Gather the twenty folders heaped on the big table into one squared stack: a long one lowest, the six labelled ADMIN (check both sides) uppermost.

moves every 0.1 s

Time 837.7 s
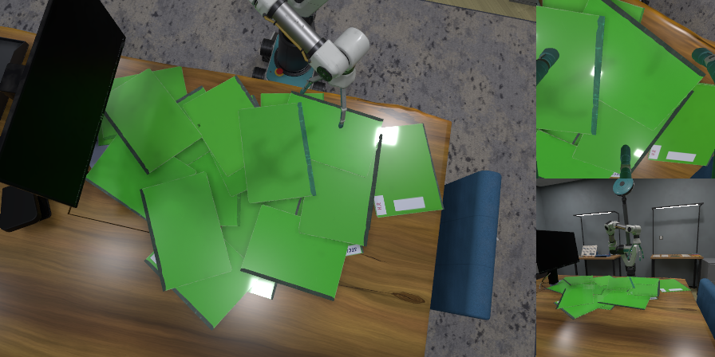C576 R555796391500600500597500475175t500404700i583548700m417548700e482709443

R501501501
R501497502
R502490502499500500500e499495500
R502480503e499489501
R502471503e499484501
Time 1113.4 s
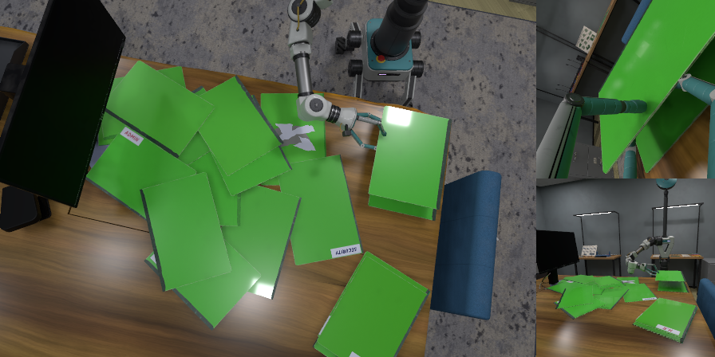C576 R612826371595521477479598505064t500524683i534531699m466530700e537805481

B511493518
hold
hold
hold
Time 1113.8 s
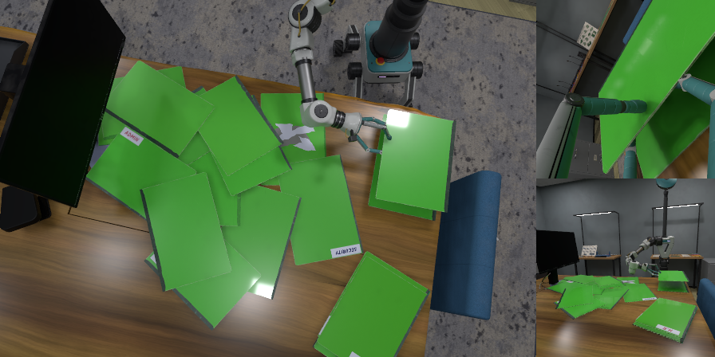C576 R614825369595521479479598505064t500524683i534531699m466530700e537805474

hold
hold
hold
hold
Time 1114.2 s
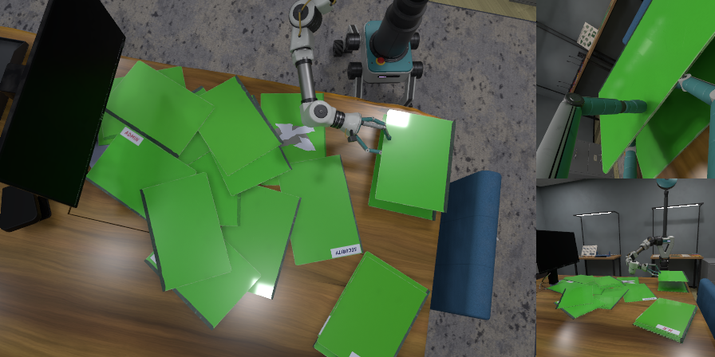C576 R614826369595521479479598505064t500524683i534531699m466530700e537805474

hold
hold
R501512503500501502500
R502525504499501504500
R502536505499501506500
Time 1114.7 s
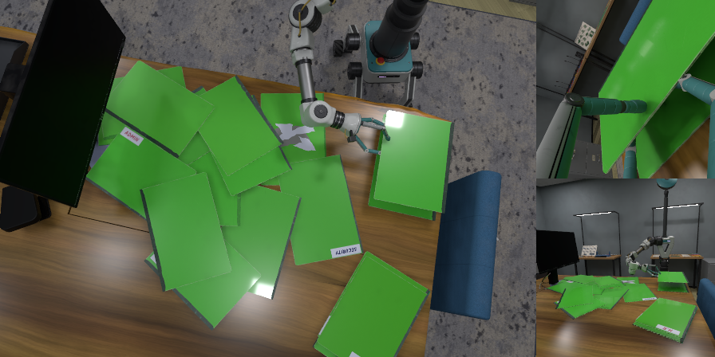C576 R614829369595523478477597505064t500524683i534531699m466530700e537806475

R502539505499501507500
R502536504
R501529503500501503500
R501518502
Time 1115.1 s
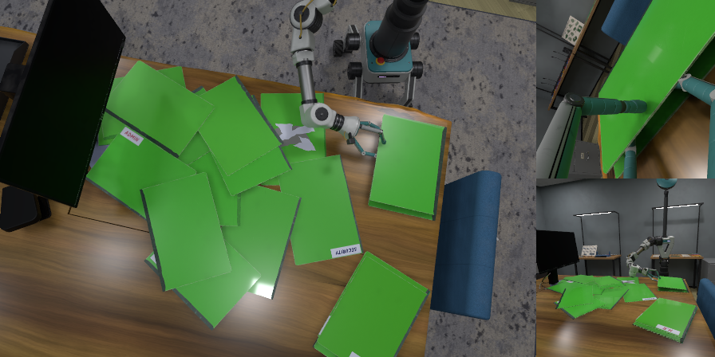C576 R614841370593529477472596505064t500524683i534531699m465530700e539808476

hold
hold
hold
hold
Rt500481510i503502500m496502500
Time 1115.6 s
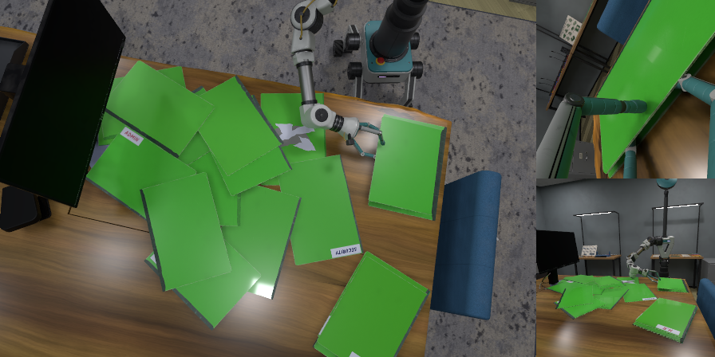C576 R614844370593529477471596505064t500523683i534531699m466530700e539809476

Ri505503500m495503500
Rt500481510i507504500m493504500
Rt500491505i504503500m498502500
Rt500502500i501500500m502499500
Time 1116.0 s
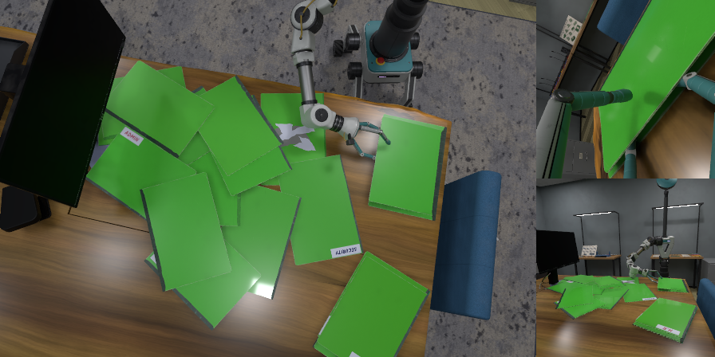C576 R614844370593529477471596505059t500502695i540535699m460533700e539809476

R501500501500500501500t500506498i496497500
Rt500507497i493495500m503498500
Rt500504498i496497500m503498500
Ri497498500m502499500
hold
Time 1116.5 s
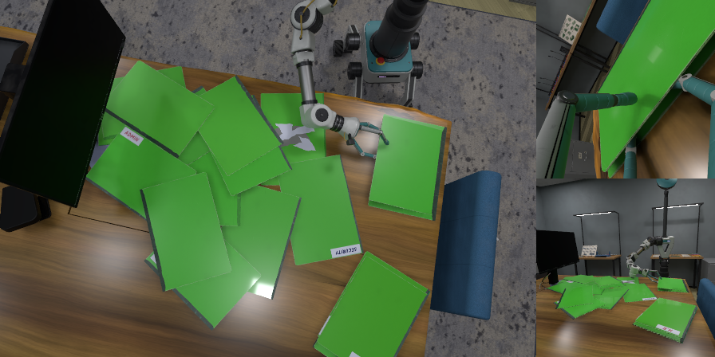C576 R614844370593530477471595505058t500510692i536532699m463531700e539809476

Ri500499500m499500500
Ri502500500
Ri503500500
Ri504501500
R501499501502500505500t500461508i489481500m509485500
R501497501505500513500i492481500m504488500
R496495501506501518500t500457506i496487500m498493500
R489494503505501518500t500472501i510498500m489504500
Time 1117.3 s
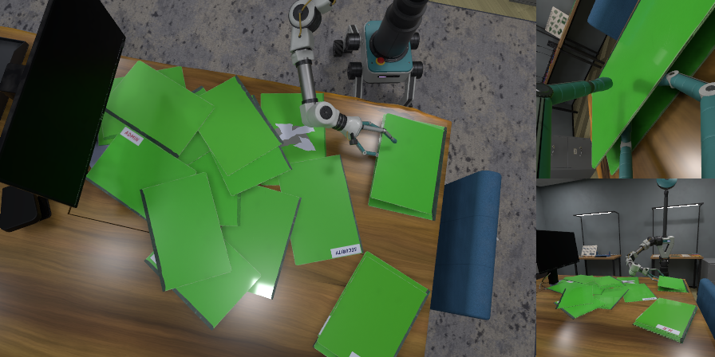C576 R614844370589540478461591509055t500470700i530516700m467519700e536804475

R482494505504501515500t500477500i517505500m487507500
R477492506504500512500i517506499
R476480506503501512500i513507499
R478462505504502513500t500498500i508506499
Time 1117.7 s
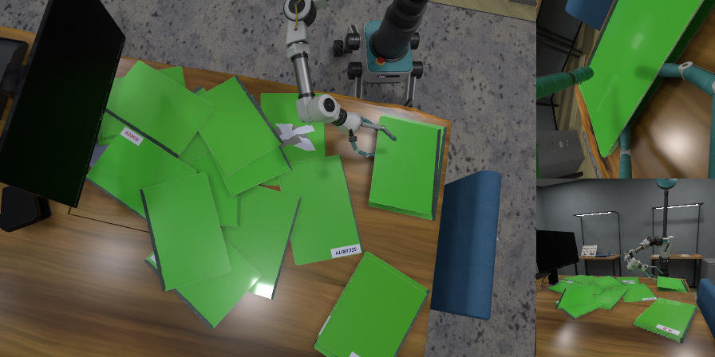C576 R606842372581555480447583513093t500448700i548523699m455526700e531795475

R487451497504508514500i504505500
R500453484505517515500i497503500
R512464472506526515500i495501501
R521474463507532514500
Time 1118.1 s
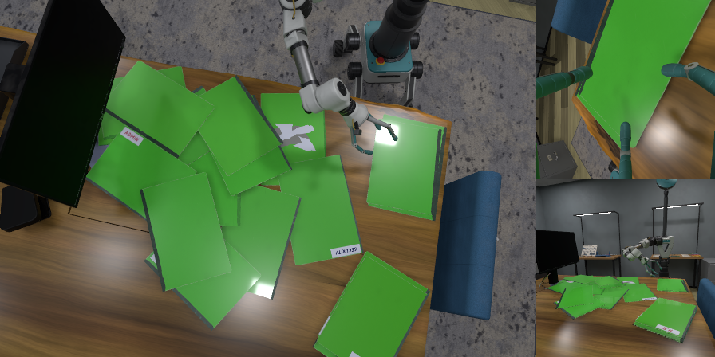C576 R603828367566569472437572527095t500447700i549528699m454526700e528783473

R525480459508534512500i497499500
R527483457509535511500
R527484456509536510500
R527484455510537510500
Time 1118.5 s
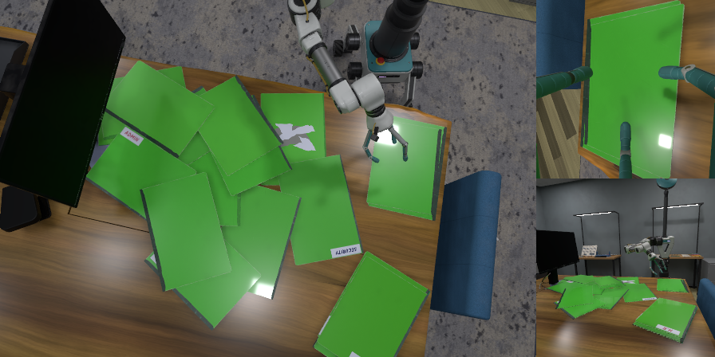C576 R610823352542580458445560558093t500447700i546527699m454526700e535775459

R525485457510535508500
R522486462509530507500e551471452
R516490473507523505500
R509494486
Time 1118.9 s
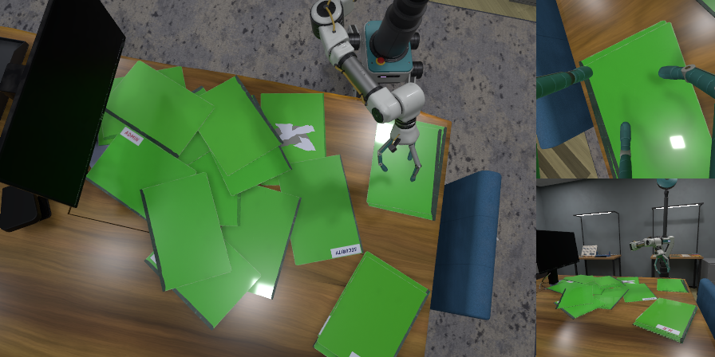C576 R616819338520588456465548580093t500447700i546527699m454526700e551766443

R504498495
hold
hold
hold
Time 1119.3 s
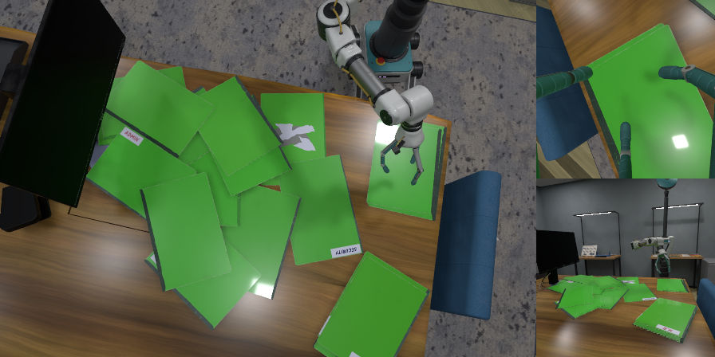C576 R616818337516588456469547583093t500447700i546527699m454526700e554765441

hold
B504499495
B512496485
B521493474
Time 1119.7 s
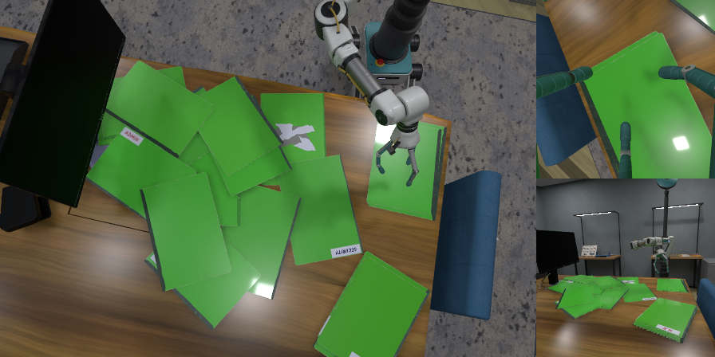C576 R610818335515588456471547584093t500447700i546527699m454526700e552765441

B529490465
B537487456
B544484447
B549481439
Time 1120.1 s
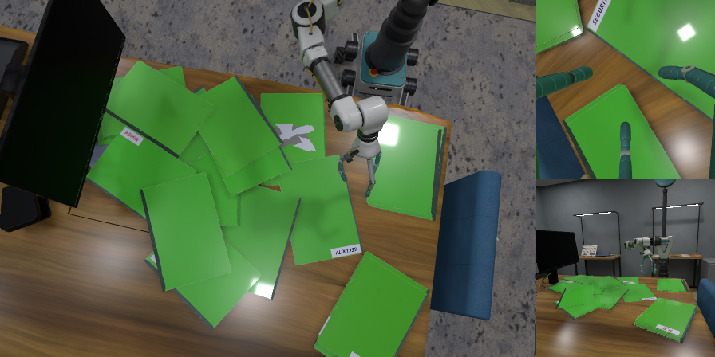C576 R574818326508588454484547587093t500447700i546527699m454526700e534765441

B554479433
B558478429
B561477425
B562476422
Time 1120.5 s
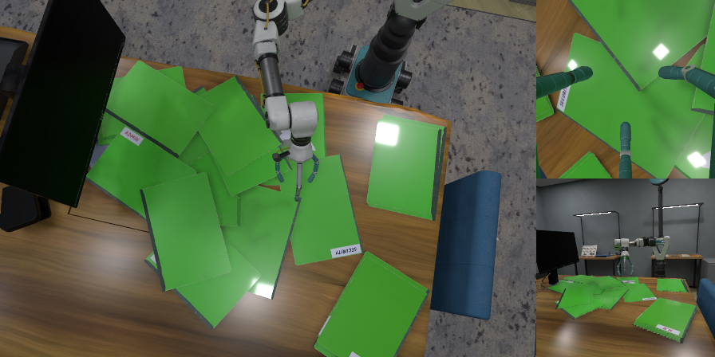C576 R519818324498588453504547588093t500447700i546527699m454526700e506765445

B563475422
B563475423
B561476425
B557478428
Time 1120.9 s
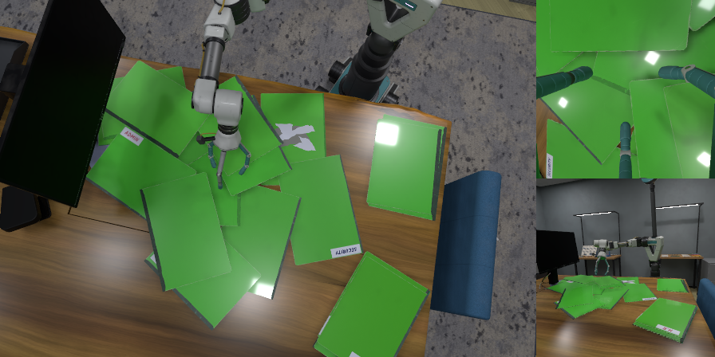C576 R461818336487588455524547585093t500447700i546527699m454526700e477765456

B554480433
B549482439
B543484446
B536487455
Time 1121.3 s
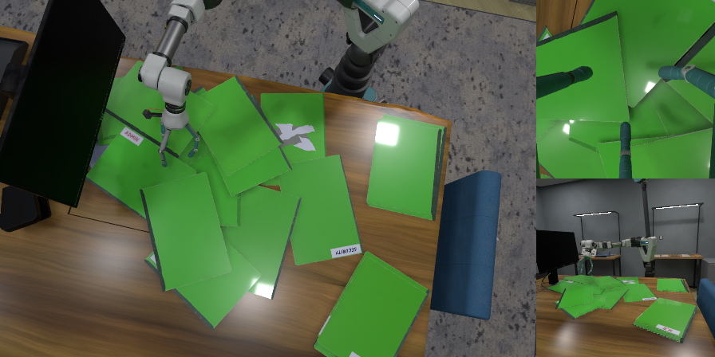C576 R420818353480588458539547579093t500447700i546527699m454526700e456765470

B529490464
B521493474
B513496484
R503499500
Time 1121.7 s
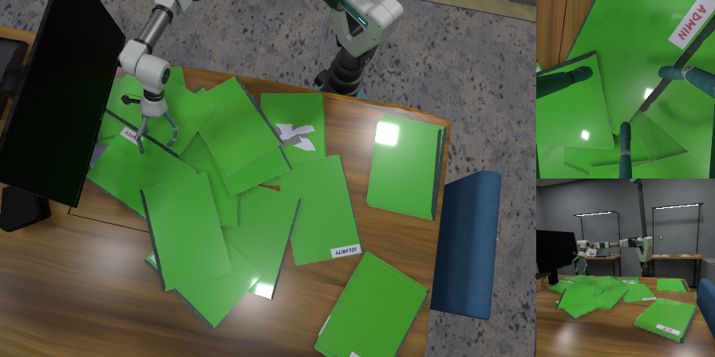C576 R405818362477588459545547576093t500447700i546527699m454526700e448764477

hold
hold
hold
hold
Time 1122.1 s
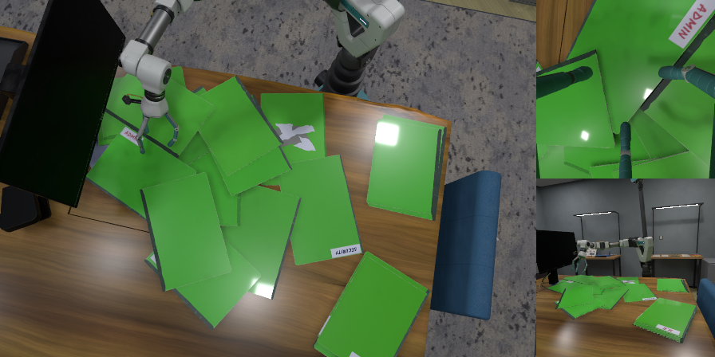C576 R406818362476588460544547577093t500447700i546527699m454526700e448764477

hold
hold
hold
R509504504500491500500t500497500i503502500m497502499
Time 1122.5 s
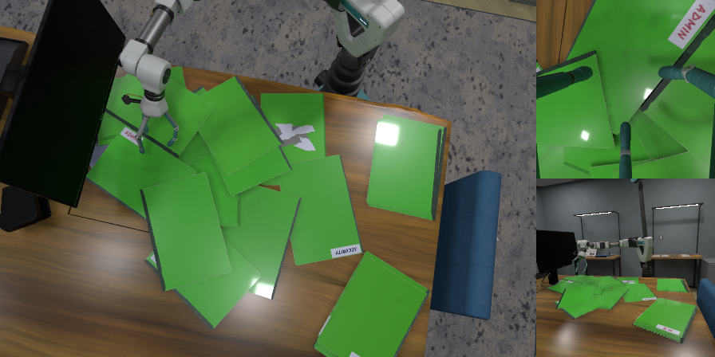C576 R406818362477588460544547577093t500447700i546527699m454526700e448765477

R516509507500481500500t500491500i508505500m492505499
R523514511500471500500t500486500i512507500m487507500
R527515511500466500500t500487500i511506500m489507500
R529517512500464500500m493504500
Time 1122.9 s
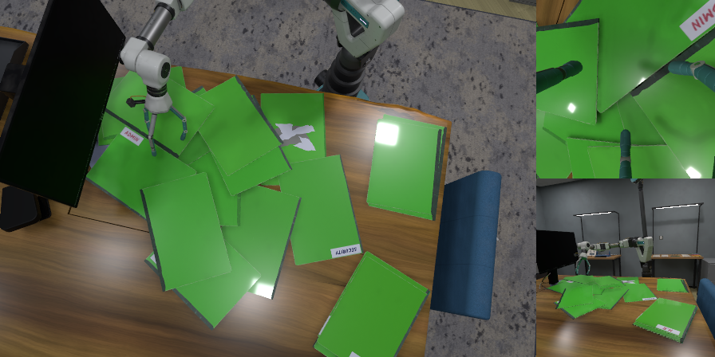C576 R414822365491589455517546587123t500432700i558534699m442534700e448769482

R530516511499463500500
R530517511499463500500
R530517511500463500500
R530517510500463500500
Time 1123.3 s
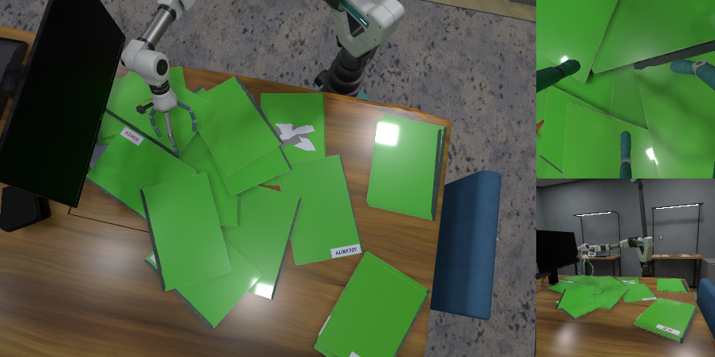C576 R425828369510588455479547586125t500430700i560534699m440535699e448774485

R530517510500463500500
R530517509500462499500
R530517509500462499500
R530517509500463500500
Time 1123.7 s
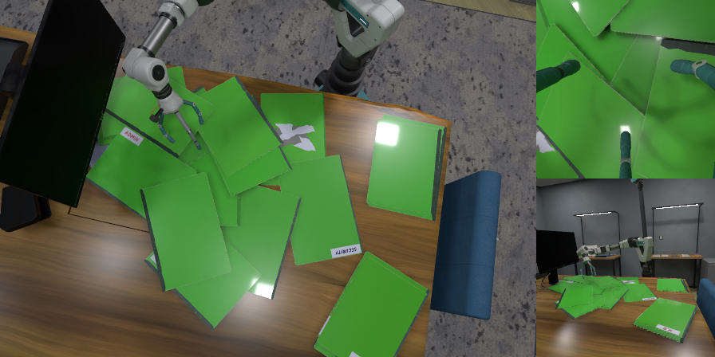C576 R436834373529588463445547569125t500430700i560534699m440535699e449778482

R530518509500464500500
R525520507500471500500
R519521505501480499500
R512521503502490499500
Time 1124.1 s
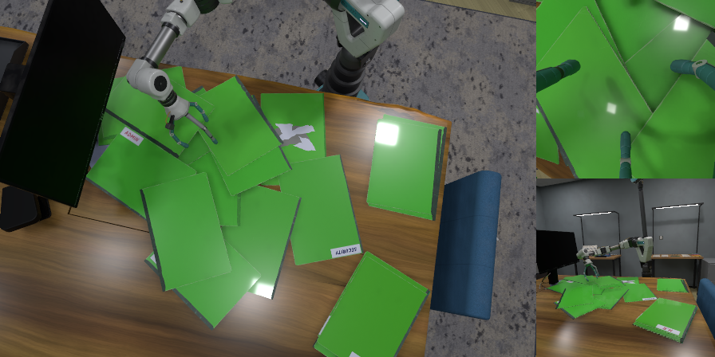C576 R444840376540588475427547549125t500430700i560534699m440535699e450781477

R506518502502497499500
R503513501
hold
R501502500500501500500
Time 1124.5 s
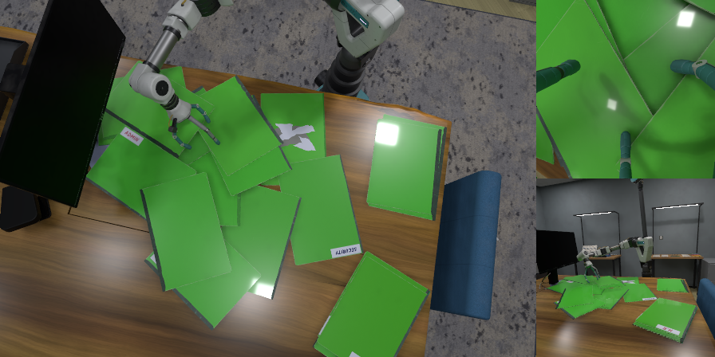C576 R445844376541588476426547549125t500430700i560534699m440535699e451783476

hold
hold
R496501503
R491501507
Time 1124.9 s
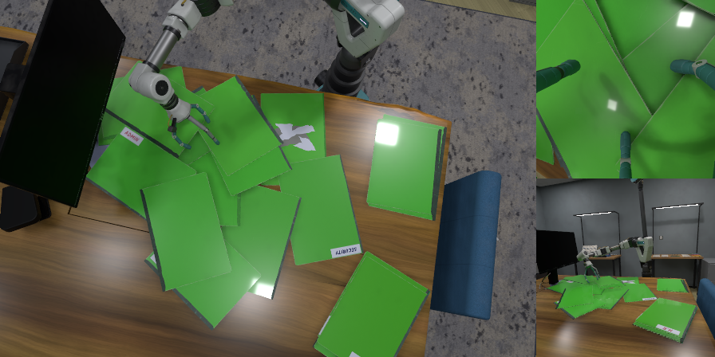C576 R445844377541588476427547549125t500430700i560534699m440534699e451783476

R484501514500501500500
R480501519i500501500
R476501524i500502500
R473501527500500501500
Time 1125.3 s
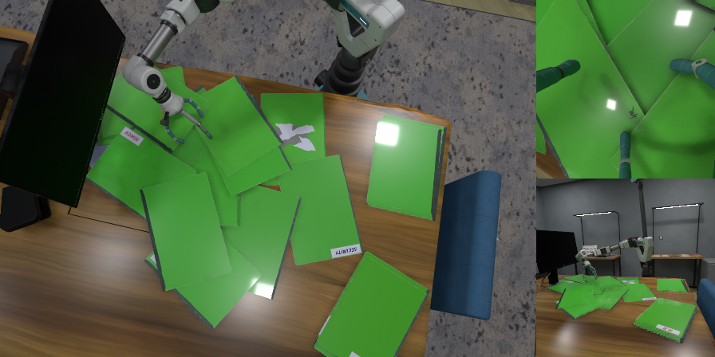C576 R437844383540588475427547550125t500430700i560533699m440534699e450782479

R475500525i500503500m500501500
R479496521
R486486513499499501500i500503500
R492472507499498501500
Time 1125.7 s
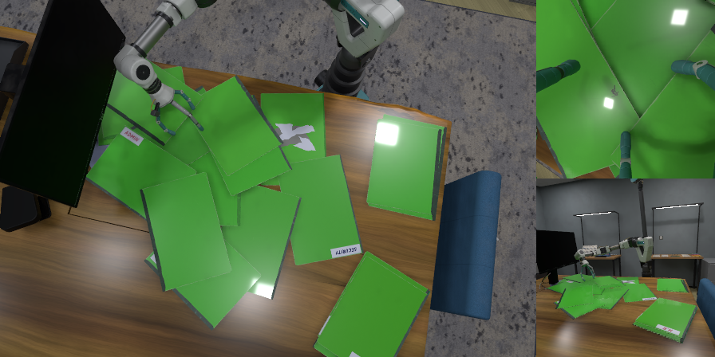C576 R430842389540588475426547549126t500430700i560536699m440535699e450781483

R498455503i501500500
R502443500500500500500i500499500
R504444499501501499500
R504454499501502499500i500499500
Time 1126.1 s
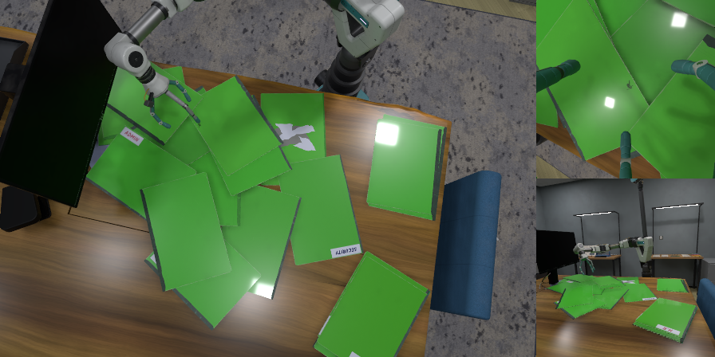C576 R430824390540588475426547549126t500430700i560535699m440535699e448774483

R503472499
hold
R502495500
hold
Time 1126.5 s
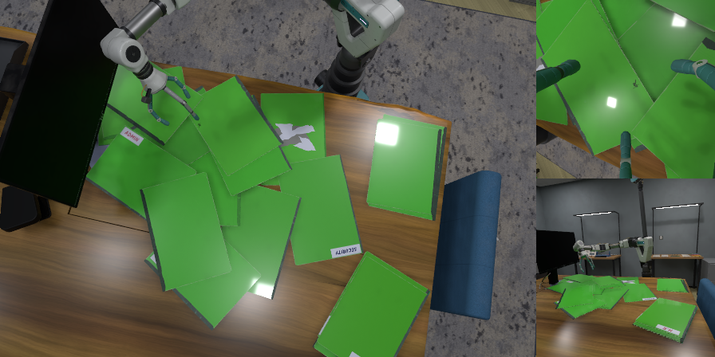C576 R430819390540588475427547550126t500430700i560535699m440535699e448771483

hold
hold
R497499511499510499500
R493497523498520497500
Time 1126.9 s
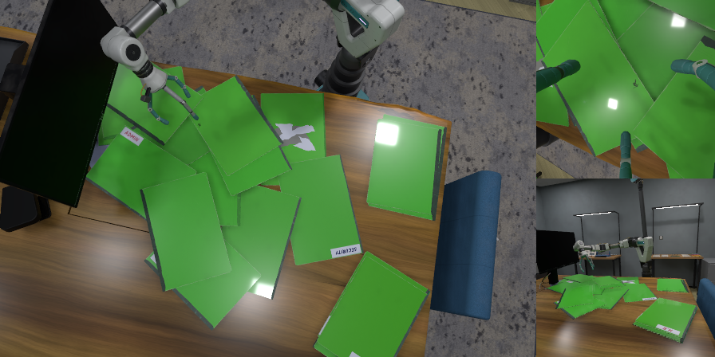C576 R429819391539588473430548553126t500430700i560535699m440535699e448771484

R489496535496530496500
R488494540494534496500e509503573
R488494542494537496500e515500578
R489493542493538496500e520496578
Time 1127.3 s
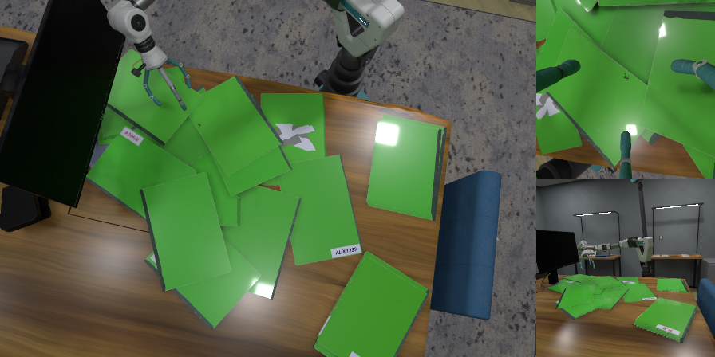C576 R424817403528584454458554573126t500430700i560535699m440535699e450772507

R490493542493538496500
R490494541492538497500
R490493540492538499500
R491493540492538500500
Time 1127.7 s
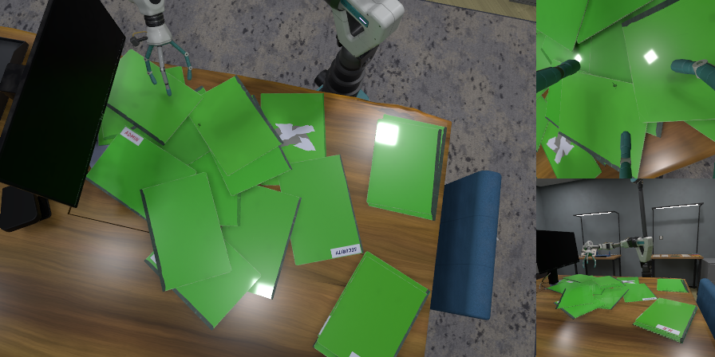C576 R418814416506579439494562579126t500430700i560535699m440535699e460769533

R491493539492537500500
R491494539492537501500
R491494537493537502500
R492494537493538503500
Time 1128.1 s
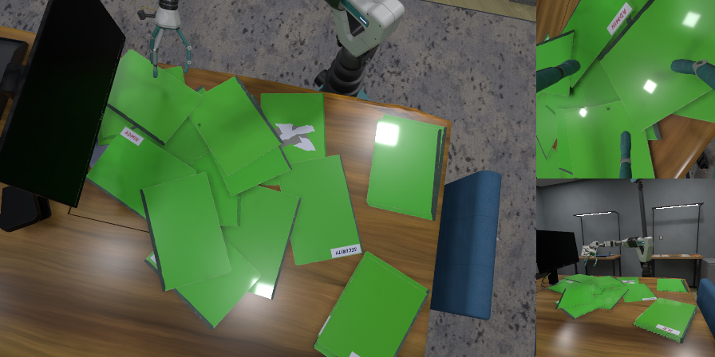C576 R413812429476573436526568568126t500430700i560535699m440535699e472761551

R492494536494538503500
R492494535494538504500
R491494534495538505500
R490494533495538506500
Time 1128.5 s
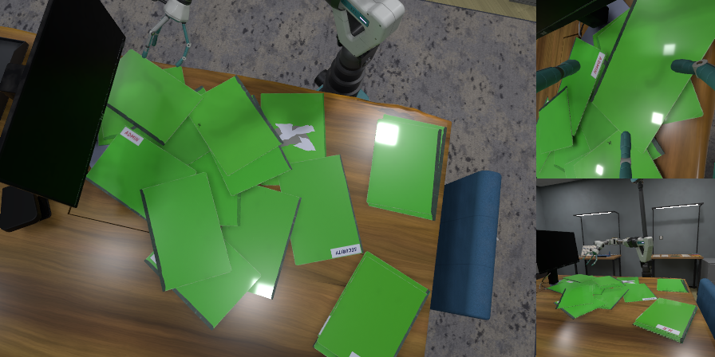C576 R408810442447567448548574547126t500430700i560535699m440535699e481753560

R489493530496535506500
R490494526496530505500
R493496517498520504500
hold
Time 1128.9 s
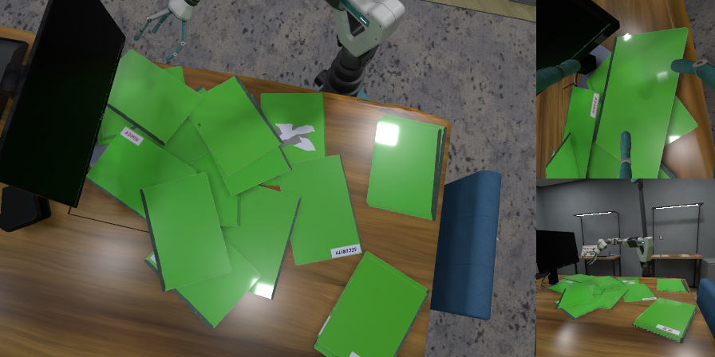C576 R403808451430562465556578528126t500430700i560535699m440535699e481753560

R500499502500504501500
hold
hold
hold
R500504489501498499500
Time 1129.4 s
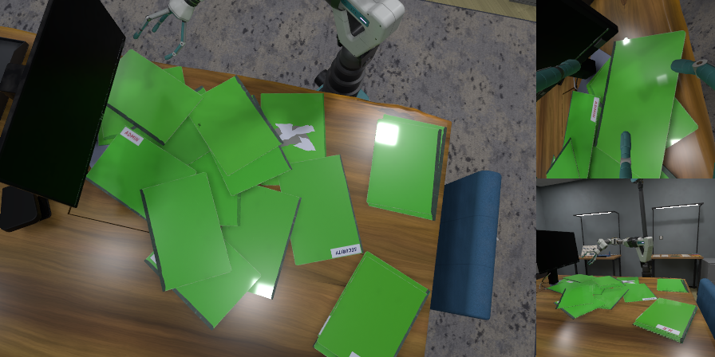C576 R403808451429562466556579527126t500430700i560535699m440535699e481753560

R498509476501496497500
R495514461502493495500
R493517452503492494500
R493518447504491493500
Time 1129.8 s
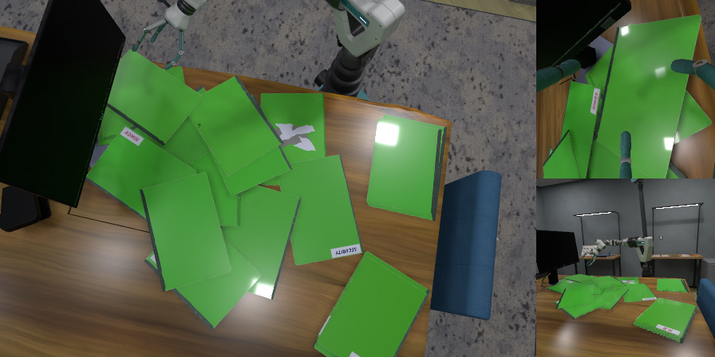C576 R401812440434566463558575532126t500430700i560535699m440535699e473759552

R493519445504490493500e466523456
R493519444504490494500
R493518444504490494500
R493518445505490494500
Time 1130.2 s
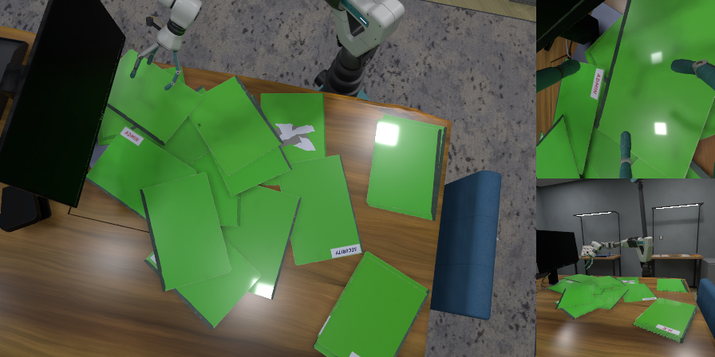C576 R399818422444573460559569542126t500430700i560535699m440535699e462767537

R493519445505490494500
R493519445505490494500
R493518444505491495500
R493518444505491495500
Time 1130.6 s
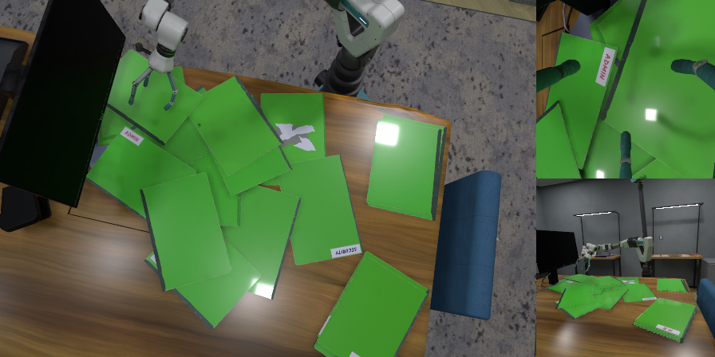C576 R397825403455579459559561553126t500430700i560535699m440535699e454774518

R493519444505491495500
R492519444505490495500
R493519445505490495500
R493519445506490495500
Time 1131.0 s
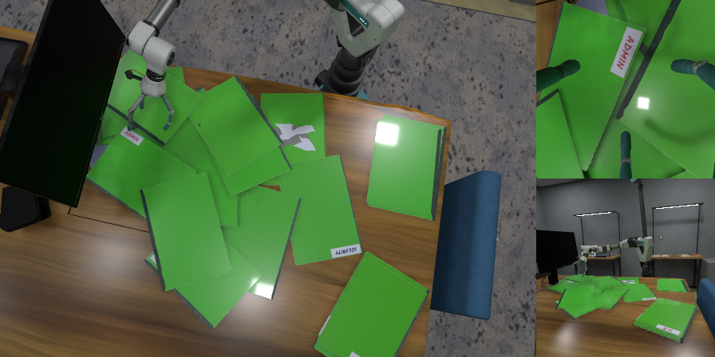C576 R394832384465584460556554563126t500430700i560535699m440535699e450778497

R494519448505491496500
R495519458504493497500
R498521473503495499500
R499519486
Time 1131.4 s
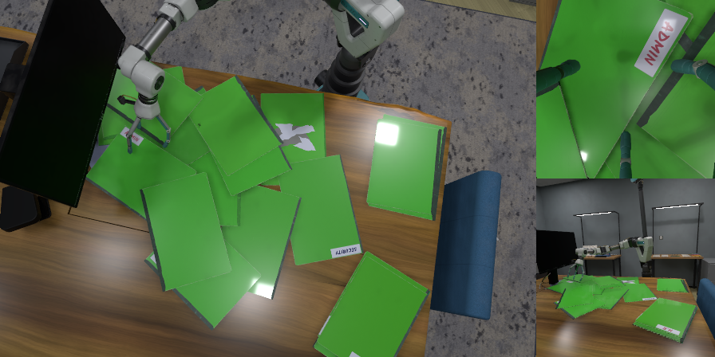C576 R393839369473588462552547571126t500430700i560535699m440535699e450780478

R500517495
R501512499
R503507501
R507503504500498500500
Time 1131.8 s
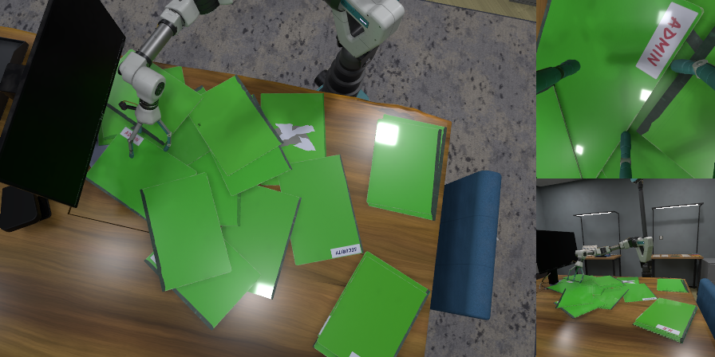C576 R393843368473588462551547572126t500430700i560535699m440535699e450781477

R512501508500496500500
R518500513500494500500
R523500517500492500500
R528500521500490500500
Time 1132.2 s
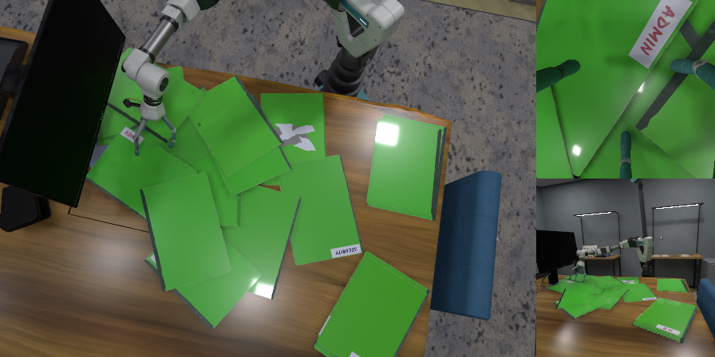C576 R397844371475588460547547575126t500430700i560534700m440535699e450782483

R531500524500489500500
R533500526500488500500i499501500
R532500528500487499500
R531501529499486498500
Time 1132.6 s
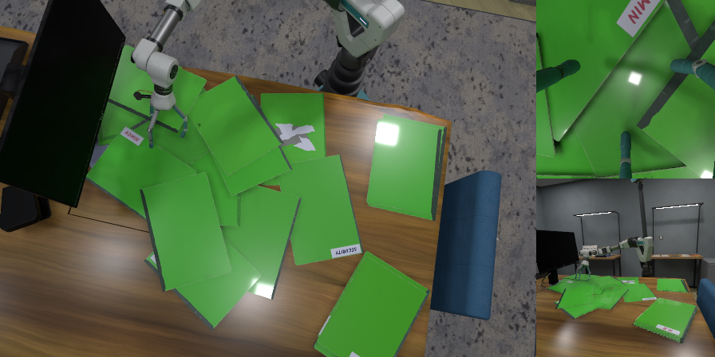C576 R408844380480588457536547581126t500430700i560534699m440535699e451783495

R530500531499486497500i499502500
R529501532499486497500
R528500533500487498500
R526501534500487499500i500501500e508493537
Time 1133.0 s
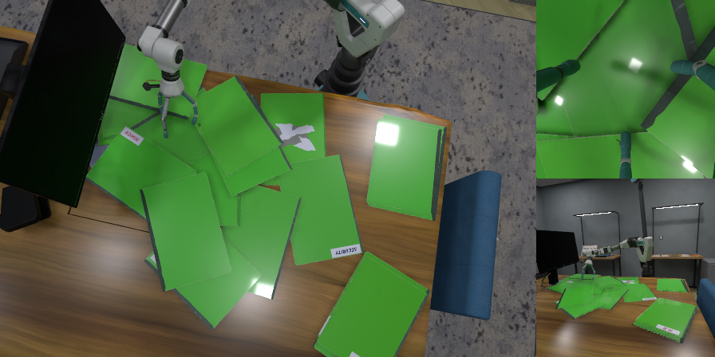C576 R418844390489588454524547585126t500430700i559535699m440535699e453783509

R525501533500487500500
R520499527500490500500i501500500
R514495520500492500500
R506484515499494501500i501499500
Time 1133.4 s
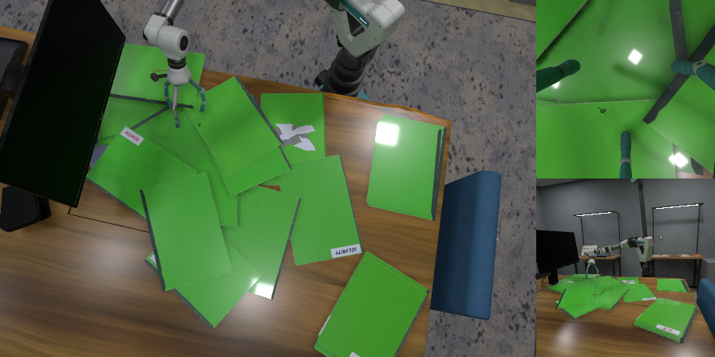C576 R425843400495588453513547587126t500430700i560535700m440535699e455780519

R499475515495495502500
R487481523484497503500
R476494532474499503500
R469506538470501503500
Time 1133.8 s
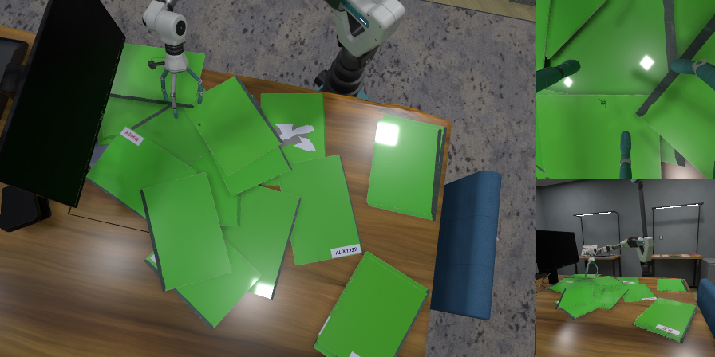C576 R422837406496580440508560580126t500430700i560534700m440535699e460778531

R467509536470502504500
R468510533472503504500
R470511530474503504500
R473511527478504504500
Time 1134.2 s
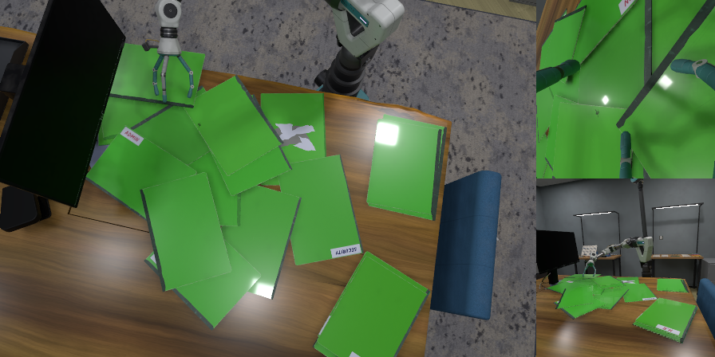C576 R412838415493556418506583556126t500430700i560534700m440535699e470780545

R482508518486503503500
R491505509
R498501502497501501500
hold
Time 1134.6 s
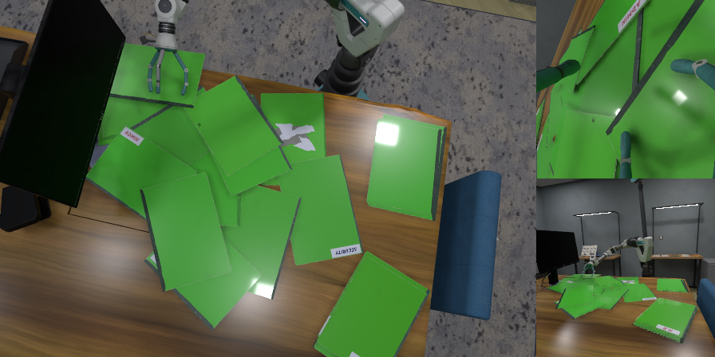C576 R407839420490546412506589545126t500430700i560534700m440535699e474784548

hold
hold
B496497500
B488491500
